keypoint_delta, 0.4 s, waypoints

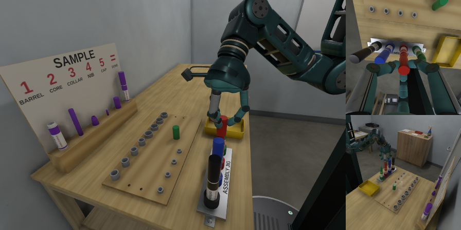R 115 234 365, 0 100 0, 70 0 72, 19, tips 0 -17 151, 16 9 151, -15 9 152. Base. Camera 406, -3 50 87, 100 6 0

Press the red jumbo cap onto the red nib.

R501527500495501495505501505t500530479i462478467m538478467 B500500500
